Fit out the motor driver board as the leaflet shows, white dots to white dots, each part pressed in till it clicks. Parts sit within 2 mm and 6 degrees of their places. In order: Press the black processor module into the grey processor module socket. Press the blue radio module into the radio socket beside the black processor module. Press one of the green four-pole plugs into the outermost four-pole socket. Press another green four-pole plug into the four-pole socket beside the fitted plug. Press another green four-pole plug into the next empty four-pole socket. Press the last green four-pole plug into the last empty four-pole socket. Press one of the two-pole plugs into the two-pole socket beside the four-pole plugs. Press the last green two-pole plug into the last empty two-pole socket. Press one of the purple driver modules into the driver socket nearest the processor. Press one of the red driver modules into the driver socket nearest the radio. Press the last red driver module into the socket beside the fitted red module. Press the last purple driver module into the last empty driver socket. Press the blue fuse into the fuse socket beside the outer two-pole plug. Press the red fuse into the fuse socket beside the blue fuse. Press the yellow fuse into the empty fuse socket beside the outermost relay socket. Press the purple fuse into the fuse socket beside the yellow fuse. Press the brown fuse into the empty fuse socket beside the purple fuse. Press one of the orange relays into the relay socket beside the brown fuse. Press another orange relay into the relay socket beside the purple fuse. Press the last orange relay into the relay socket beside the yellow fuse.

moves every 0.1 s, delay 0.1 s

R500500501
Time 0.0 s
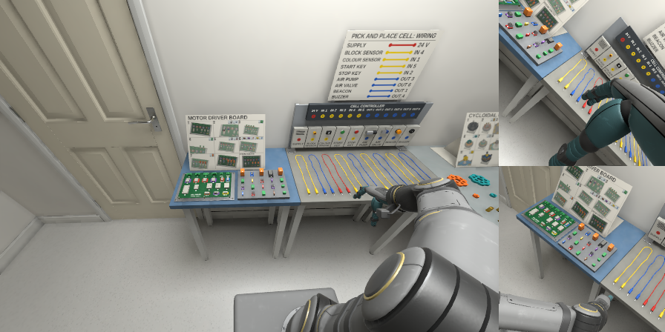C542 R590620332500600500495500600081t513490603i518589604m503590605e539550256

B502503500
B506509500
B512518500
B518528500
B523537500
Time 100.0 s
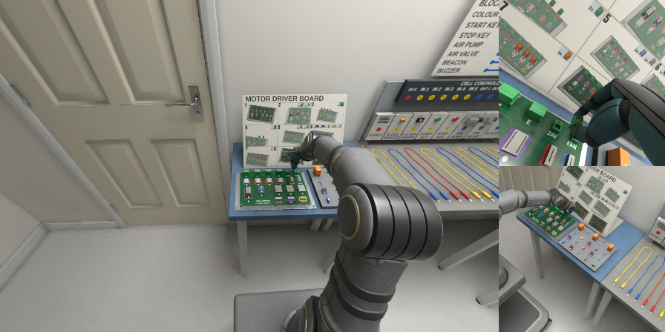C542 R543620386488599504515497599003t508529603i513551605m505538553e542552283

R541492488500524500500
R542494488500525499500
R543495487501525499500
R542497487501524499500
R543497487501524499500
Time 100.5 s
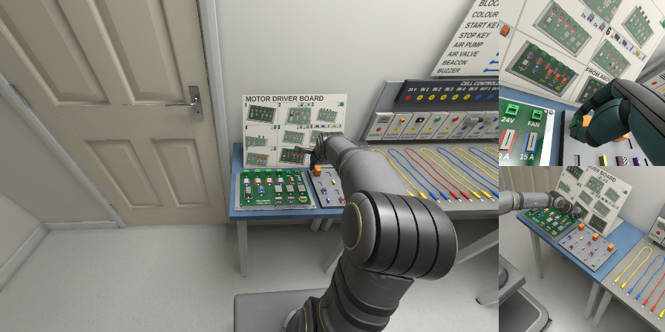C542 R559618377490599510550497586003t507529604i513551605m505538553e539552274

R543498488500524499500
R543499488500525499500
R542500488500525499500t502511497
R542501488500525499500
R542502488501524499500
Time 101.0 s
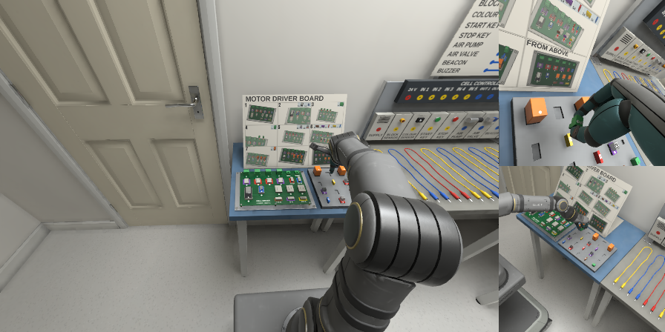C542 R579616376495599513577496564003t507529604i513550605m505538553e542551279

R543503488501524499500
R543504487501524499500
R543504488500525500500
R542505488500525500500
R542506488500525499500
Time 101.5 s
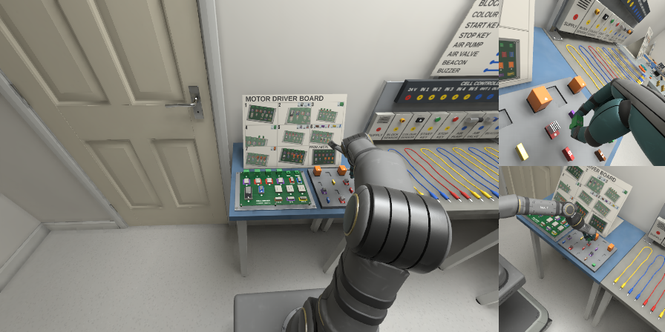C542 R595617371500599515593495537003t506529604i513550605m505538553e543552282

R541509488500524499500
R540511488501524499500
R536514489501523499500
R530517491501520499500e511511520
R521518494500515499500
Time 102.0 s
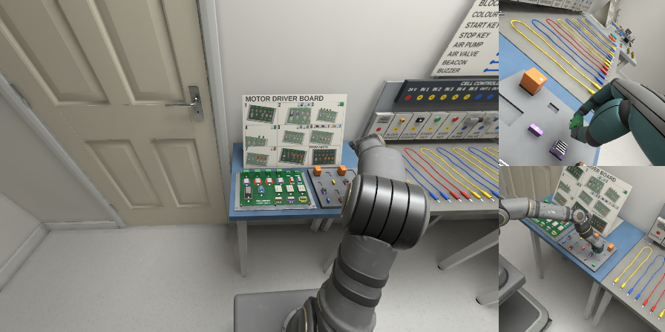C542 R612621366505599515600494502003t506529603i513550605m505538553e546556291

R512517497500510500500
R505512499
R501507500
hold
hold
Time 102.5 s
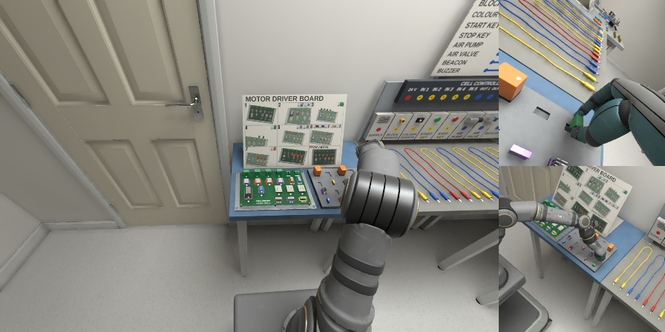C542 R618628365508599514599494487003t506529603i513550605m505538553e549559296

hold
R500499501500493500500t504509498i502490497
R500499501500486500500t504507498i501492497
R500499501500481500500t504506499i501493498
R500500501500479500500t504506499i500494499m500500501
